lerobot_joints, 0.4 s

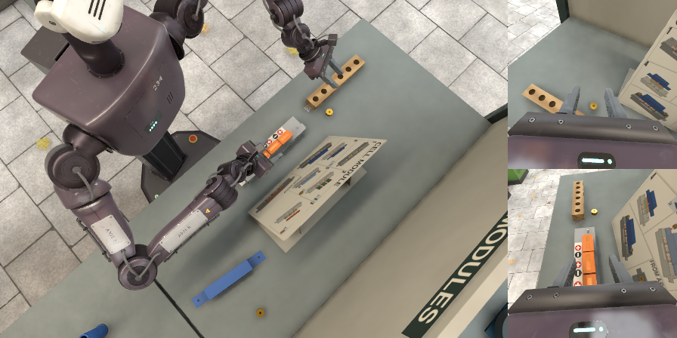R joints 47 32 -75 113 -35 -25 -117, 411 127 954, 25 75 -61, 95 -32 0, 58. L joints 27 108 -51 128 -18 -25 -68, 491 418 1033, 76 9 -64, 12 -99 0, 44. Torso joints 777. Base. Camera 520 -192 1976, -12 22 -97, 88 48 0
{"right_j1.pos": 47.5, "right_j2.pos": 32.3, "right_j3.pos": -74.7, "right_j4.pos": 112.7, "right_j5.pos": -35.1, "right_j6.pos": -25.2, "right_j7.pos": -117.1, "right_grip.pos": 52, "left_j1.pos": 27.3, "left_j2.pos": 107.8, "left_j3.pos": -50.8, "left_j4.pos": 127.8, "left_j5.pos": -17.6, "left_j6.pos": -25.0, "left_j7.pos": -67.6, "left_grip.pos": 40, "t1.pos": 776.9, "forward.pos": 0.0, "left.pos": 0.0, "turn_left.pos": 0.0}

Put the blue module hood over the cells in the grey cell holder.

{"right_j1.pos": 43.1, "right_j2.pos": 51.5, "right_j3.pos": -72.9, "right_j4.pos": 123.3, "right_j5.pos": -32.0, "right_j6.pos": -19.1, "right_j7.pos": -119.6, "right_grip.pos": 52, "left_j1.pos": 27.3, "left_j2.pos": 107.8, "left_j3.pos": -50.9, "left_j4.pos": 127.6, "left_j5.pos": -17.6, "left_j6.pos": -24.9, "left_j7.pos": -67.6, "left_grip.pos": 40, "t1.pos": 777.0, "forward.pos": -0.1, "left.pos": 0.0, "turn_left.pos": 0.0}
